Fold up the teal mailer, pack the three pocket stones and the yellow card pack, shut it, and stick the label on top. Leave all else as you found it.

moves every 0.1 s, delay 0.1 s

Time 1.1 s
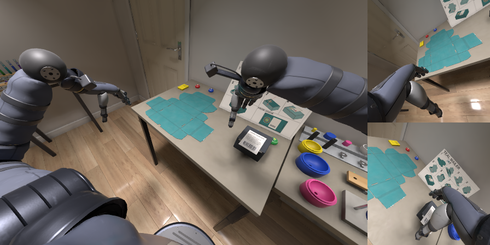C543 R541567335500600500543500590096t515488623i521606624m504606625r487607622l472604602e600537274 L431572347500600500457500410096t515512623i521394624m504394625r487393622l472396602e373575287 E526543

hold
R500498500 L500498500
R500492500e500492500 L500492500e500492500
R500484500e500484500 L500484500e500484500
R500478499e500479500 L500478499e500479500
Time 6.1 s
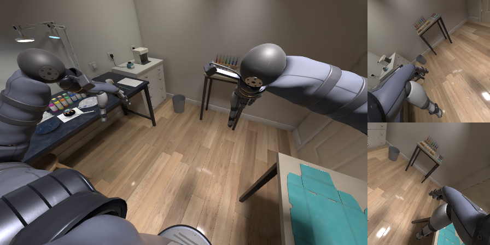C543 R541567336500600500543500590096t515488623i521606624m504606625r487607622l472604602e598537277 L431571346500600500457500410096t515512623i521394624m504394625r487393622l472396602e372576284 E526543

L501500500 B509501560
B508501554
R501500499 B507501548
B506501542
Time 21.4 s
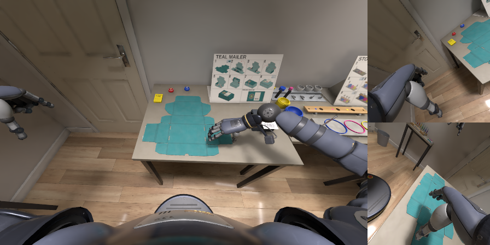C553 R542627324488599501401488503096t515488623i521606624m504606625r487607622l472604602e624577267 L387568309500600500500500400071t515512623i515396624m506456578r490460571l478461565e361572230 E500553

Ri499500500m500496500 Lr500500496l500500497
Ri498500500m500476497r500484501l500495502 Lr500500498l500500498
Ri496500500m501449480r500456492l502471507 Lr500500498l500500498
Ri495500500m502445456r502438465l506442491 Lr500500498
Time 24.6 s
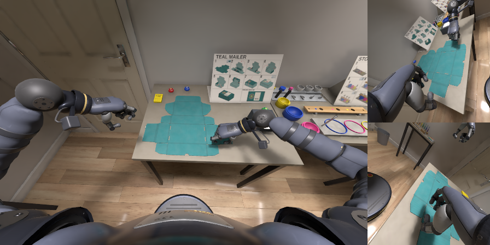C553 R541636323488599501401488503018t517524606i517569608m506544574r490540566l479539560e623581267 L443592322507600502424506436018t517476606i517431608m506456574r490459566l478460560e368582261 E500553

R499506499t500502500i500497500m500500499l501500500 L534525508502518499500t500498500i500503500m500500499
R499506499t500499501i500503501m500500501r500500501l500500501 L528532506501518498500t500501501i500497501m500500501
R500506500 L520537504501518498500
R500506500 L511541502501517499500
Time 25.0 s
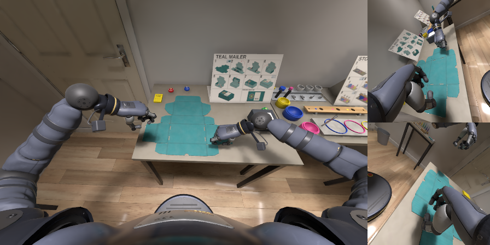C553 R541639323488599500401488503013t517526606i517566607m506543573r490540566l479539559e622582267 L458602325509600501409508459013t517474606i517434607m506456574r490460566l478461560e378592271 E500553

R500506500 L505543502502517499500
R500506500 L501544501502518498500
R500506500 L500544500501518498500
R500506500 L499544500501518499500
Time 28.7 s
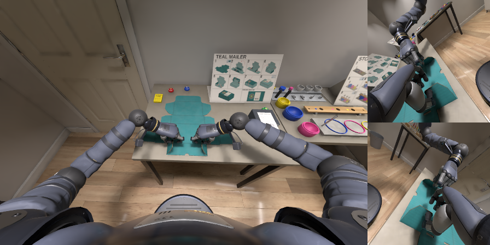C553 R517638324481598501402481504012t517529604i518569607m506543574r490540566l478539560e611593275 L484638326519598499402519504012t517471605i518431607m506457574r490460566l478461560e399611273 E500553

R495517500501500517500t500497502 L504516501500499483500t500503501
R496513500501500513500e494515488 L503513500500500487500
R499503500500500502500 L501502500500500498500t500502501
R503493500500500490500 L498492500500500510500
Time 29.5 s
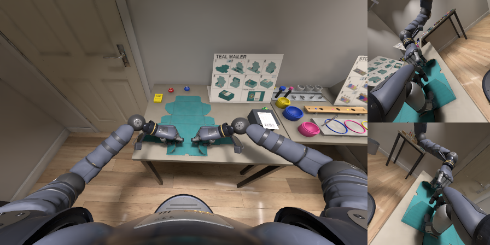C553 R517641324473596501404473504016t517525608i518569607m506543574r490540566l478539560e612593274 L484641326527596499404527504017t517476607i518431607m506457574r490460566l478461560e398612271 E500553

R526495515499500490500t500501499 L476495517500500510500
R526495530 L477495532
R529496534 L474496536
R534499528500500500500 L468499531
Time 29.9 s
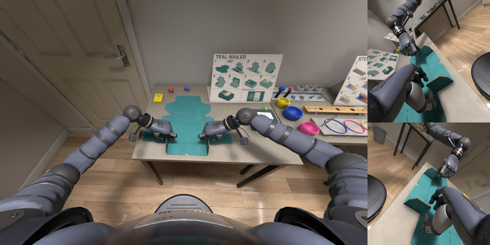C553 R529638331488599501401488504016t517525607i518569607m506543574r490540566l478539560e614587277 L474638333512599500401512504016t517475606i518431607m506457574r490460566l478461560e395606278 E500553

R540501520e507491497 L462501523
R543503514 L458502518
R543504513 L457505516
R542508512 L458508516
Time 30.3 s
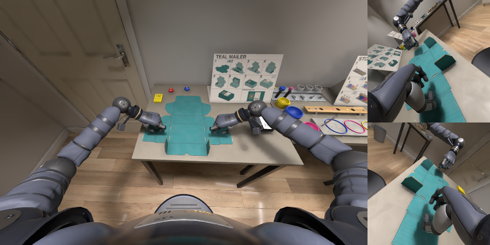C553 R545638340488599501401488504016t517525607i518569607m506543574r490540566l478539560e616584276 L458638344512599499401512504016t517475606i518431607m506457574r490460566l478461560e392602280 E500553

R536518510 L465518513
R529527507 L473526509
R516526503 L485526504
R505518501 L495519501
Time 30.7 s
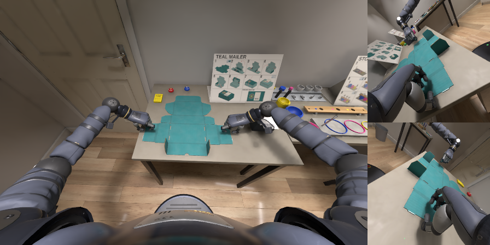C553 R560645344487599500401487504016t517525607i518569607m506543574r490540566l478539560e617585274 L443645349513599499401513504016t517475606i518431607m506457574r490460566l478461560e391600279 E500553

R500509500 L500510500
hold
hold
Lt500500501
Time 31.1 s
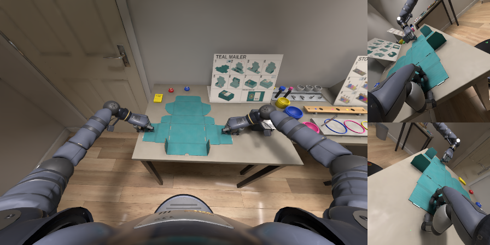C553 R562650345488599501401488504015t516526606i518569607m506543574r490540566l478539560e616587275 L442650350512599500401512504015t517474606i518431607m506457574r490460566l478461560e392602280 E500553

R499502499
R497502500 L503502500
R495502500t501499501 L506502500t500501501
R493502500 L508502500
R493501500 L508501500
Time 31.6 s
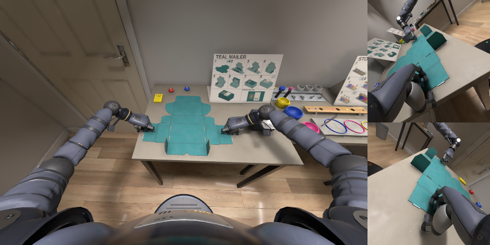C553 R561650345488599501401488504016t516525606i518569607m506543574r490540566l478539560e616587275 L442650350512599500401512504015t517474606i518431607m506457574r490460566l478461560e392602280 E500553

R494499500t501500501 L506499499t500501501
R496495500 L504495499
R496491500 L504491499t500499501
R496487500 L504487500
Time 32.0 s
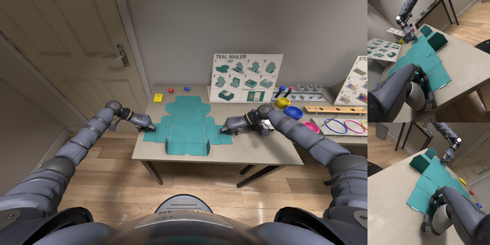C553 R560649345488599501401488504017t517524607i518569607m506543574r490540566l478539560e615587275 L444649349512599500401512504017t517476607i518431607m506457574r490460566l478461560e392602279 E500553

R494484500t500502499e504491501 L506484499
R491481500t500503498 L509481499t500496498
R486479500 L514479499
R482480500t500505497 L518479499t500494497
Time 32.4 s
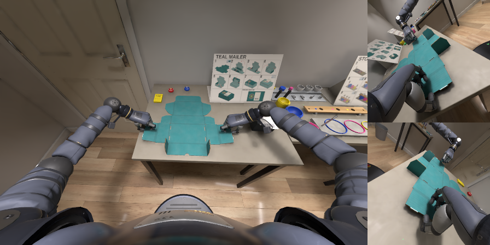C553 R559644345488599501401488504019t518522608i518569607m506543574r490540566l478539560e617584276 L445644349512599500401512504019t517478609i518431607m506457574r490460566l478461560e391600280 E500553

R478482501t499505497 L522482499t500494497
R475485501t499506498 L525486499t500493497
R474490501 L526490499t500493498
R474494501t499504499 L526494499
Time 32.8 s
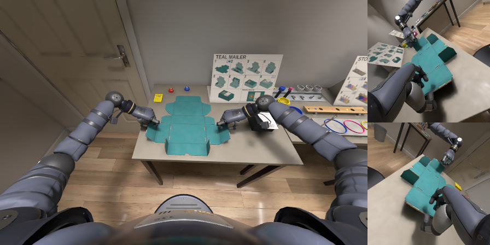C553 R551635345488599501401488504017t517525605i518569607m506543574r490540566l478539560e616583278 L453635350512599500401512504017t517476605i518431607m506457574r490460566l478461560e393600283 E500553

R475497502 L525497499
R479496501t500499501 L521496499t500502501
R488491500t500497502 L512491499t500503501
R496486502 L504486502t500503501
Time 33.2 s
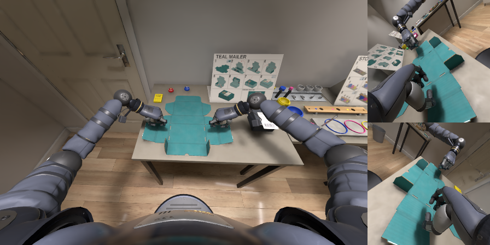C553 R541633345488599500401488504013t517528605i518569607m506543574r490540566l478539560e613584281 L463633349512599499401512504012t517471605i518431607m506457574r490460566l478461560e397601285 E500553

R502489518 L499489518t500502501
R505495535 L498495536
R505500545e476497528 L499500545
R505504544 L499505544
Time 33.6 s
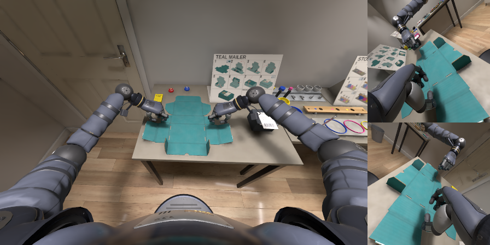C553 R541629353488599501401488504015t517526606i518569607m506543574r490540566l479539560e609583287 L463629357512599500401512504015t517474606i518431607m506457574r490460566l478461560e401598292 E500553

R504517533 L499517533
R502530520 L498529521
R501539509 L499539509
R501541502 L499541502
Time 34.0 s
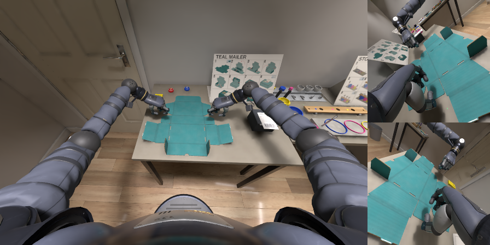C553 R542634366488599500401488504015t517526606i518569607m506543574r490540566l478539560e598585296 L463634370513599499401513504015t517474606i518431607m506457574r490460566l478461560e411594301 E500553

R501533499 L500534499
R500521499 L500521499
R500510499 L500509499
hold
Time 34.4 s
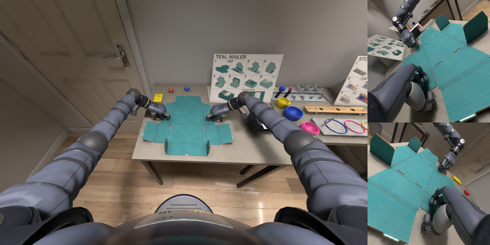C553 R543649368488599500401488504015t517526606i518569607m506543574r490540566l478539560e593590296 L463649371512599499401512504015t517474606i518431607m506457574r490460566l478461560e416597300 E500553

Rt501499501 L500502500
hold
R499502500 Lt501501501
R497502499 L503502500
R494502499 L506502500
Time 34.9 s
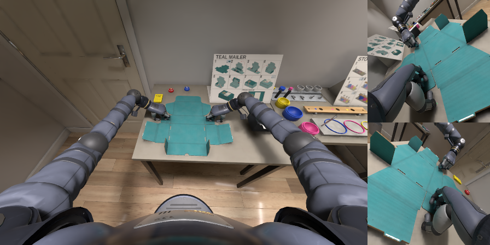C553 R543650368488599501401488504015t516526606i518569607m506543574r490540566l479539560e593590297 L463650372512599500401512504015t517474606i518431607m506457574r490460566l478461560e416597301 E500553

R492502499t501499501 L508502499
R492501499 L507501499t500501501
R495499500 L505499500
R497496500 L503496500
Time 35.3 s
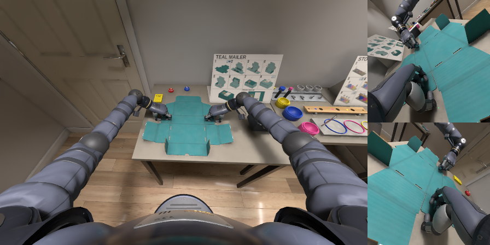C553 R540650368488599501401488504016t517525606i518569607m506543574r490540566l478539560e593590297 L465650371512599500401512504016t517475606i518431607m506457574r490460566l478461560e417597301 E500553

R497492500 L503492500
R496488499t500501500e505494501 L504489500
R494485499t500502499e505492502 L506485499
R491482500 L508482499t500498499
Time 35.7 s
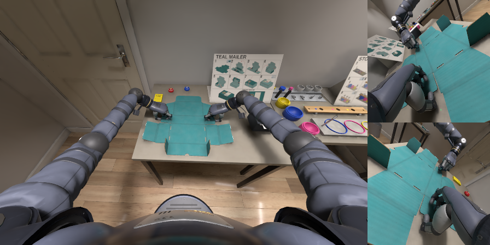C553 R540647368488599501401488504018t518523608i518569607m506543574r490540566l478539560e594589297 L466647371512599499401512504018t517477608i518431607m506457574r490460566l478461560e416597301 E500553

R487481500502500500500t499504498 L512480499503501500500t500497498
R483482500505500500500 L516481499505501500500t500496498
R479484500507500501500t499506497 L520484498506500499500t499495498
R476487500507500501500 L523488498507500499500t499495498
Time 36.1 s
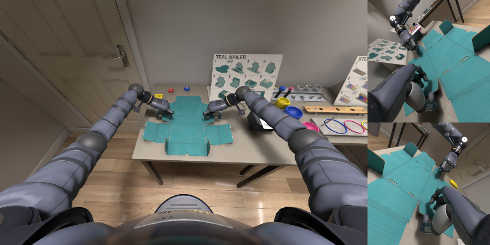C553 R537641368489599503401489504019t518522608i518569607m506543574r490540566l478539560e596586297 L469641371511599502401511505019t518478607i518431607m506457574r490460566l478461560e415596301 E500553

R474492501507500500500t499506499 L525492499507500499500e500504497
R474496501507499500500 L526496499507500499500
R475500501507499500500 L525500499507500499500t500498501
R477504501507500501500 L523504499507501498500
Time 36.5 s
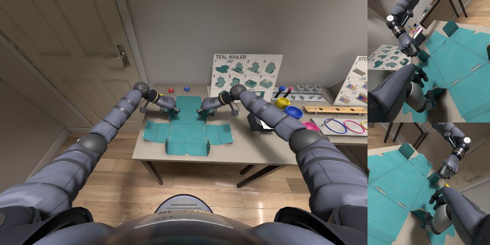C553 R526635369489598515401488503012t517529604i518569607m506543574r490540566l479539560e596587297 L479635371512598514401512506014t517473604i518431607m506457574r490460566l478461560e415598300 E500553

R483511500505499507500t499498501 L517511499504502492500t500501501
R489518500502497515500t499497501 L510518499501503485500t500502502
R493521500500496518500t500496502 L507522499499503482500t500503502
R493519500501496518500t500497502 L507519499499503482500t500502502
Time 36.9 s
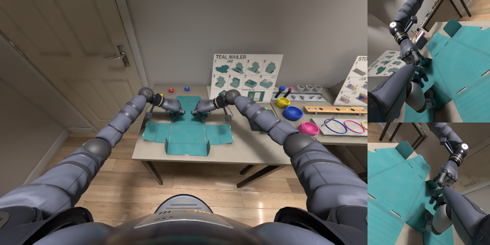C553 R519639369478595521402478500013t516528605i518569607m506543574r490540566l478539560e593592295 L487639371524595519403522509013t517472605i518431607m506457574r490460566l478461560e418602297 E500553

R495517499501497517500 L505516499499503483500t500502501
R497513499501498514500 L503512499500503487500t500502501
R499502500500500502500t501498501 L501503500500501498500t500502501
R502492501500502490500e512486505 L498492501500498510500
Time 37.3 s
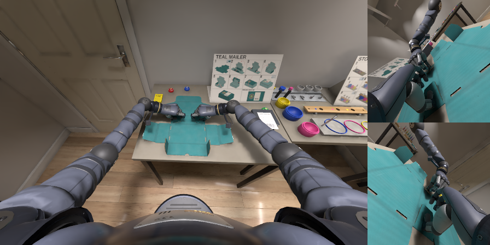C553 R516645369455587521411455495015t516526607i518569607m506543574r490540566l479539560e587601292 L490645370546587517411545513015t517474606i518431607m506457574r490460566l478461560e424606295 E500553

R508486501499503483500 L492486502501496516500t501502501
R514483500499503482500 L486484501501496518500
R520488499500504483500 L480488501501496518500
R525492499500504485500t500501499 L475491501501497515500t500499499
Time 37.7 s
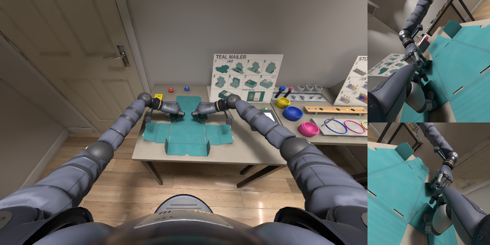C553 R519641369474594521404474499017t517524607i518569607m506543574r490540566l478539560e593593294 L486641371528594519404526510017t517476608i518431607m506457574r490460566l478461560e418604296 E500553

R527486497499502490500 L473486499500498509500
R525478495 L475479497
R516483496 L484483497
L494493498
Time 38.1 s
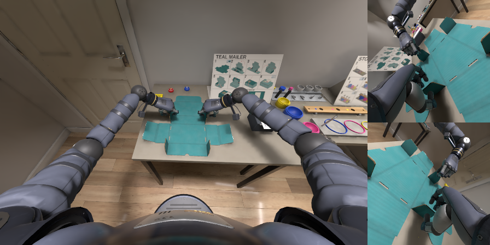C553 R531635368489597521401489502016t517525606i518569607m506543574r490540566l479539560e601586293 L475635370513597520401512507016t517475607i518431607m506457574r490460566l478461560e410599296 E500553

hold
R499501500
hold
hold
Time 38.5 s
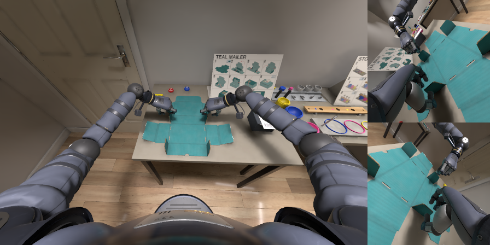C553 R532633367489597521401488502016t517525606i518569607m506543574r490540566l478539560e602586292 L473633370513597520401512507016t517475607i518431607m506457574r490460566l478461560e409599295 E500553

Lt500502504i499496506m500500504r500500501
R500500500 Lt500511513i499485515m499497520r500501514l501501504
Lt502525517i501472517m498476542r498489539l501499526
Lt501530512i503469509m498445544r497454553l497476546
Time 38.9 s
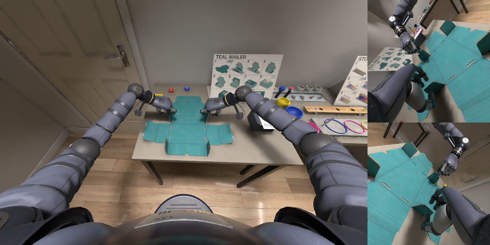C553 R532633367489597521401488502016t517525606i518569607m506543574r490540566l479539560e602586293 L473633370513597520401512507022t517478612i516425615m506457581r490461569l479462560e409599296 E500553

Lt500526504i505480502m499447529r496439540l492440539
Lt497514499i503492498m500465508r499450516l490439517
Lt497506499m500483500r501475501l496463498
Lr501488498l500486494
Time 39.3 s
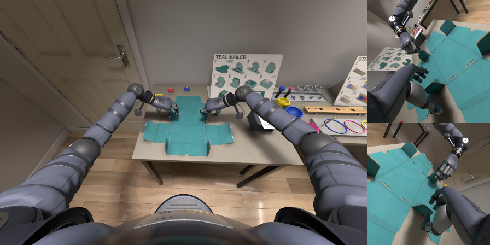C553 R532633367489597521401488502016t517525606i518569607m506543574r490540566l478539560e602586293 L473633370513597520401512507096t518511624i521395624m504402626r486406623l472411609e409599296 E500553

Li500499500l502493496
Lr500496499l501495497
hold
hold
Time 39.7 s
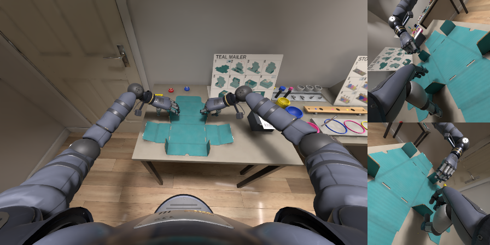C553 R532633367489597521401488502016t517525606i518569607m506543574r490540566l478539560e602586293 L473633370513597520401512507096t515512623i521394624m504394625r487394622l472396602e409599296 E500553

Rt500500501i499501502
Rt501495508i499507510m499501510r500500503
Rt500483516i500521517m499508529r500499520l502496510
Rt500472516i501531514m498535546r498522548l500507535
Rt500470509i501526506m499554539r497553552l495538547
Rt499479501i502514499m499548520r497565532l491566530
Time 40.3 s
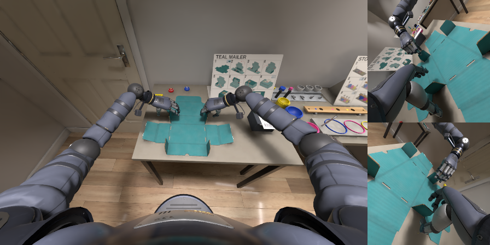C553 R532633367489597521401488502048t518509622i517591625m505552605r490540590l480535574e602586293 L473633370513597520401512507096t515512623i521394624m504394625r487393622l472396602e409599296 E500553

Rt498490499i504505499r500541508l493552510
Rm500515500r501517498l498528495
Rr500508498l500510495
Rl500506497
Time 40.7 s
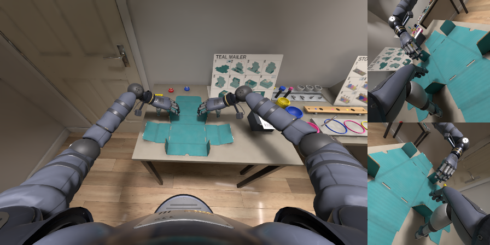C553 R532633367489597521401488502096t516488623i521605624m504601625r488600623l471599605e602586293 L473633370513597520401512507096t515512623i521394624m504394625r487393622l472396602e409599296 E500553

Rt499499500
hold
Rt499506501i500495501m500498500r500497500l500497501 Lt500493501i500505501m500503500r500502500l500502501
R499499493503500499500t500513502i500486502m500489500r500488500l501491505 L500500500498501501500t500485501i500516501m500511500r500511500l500508504
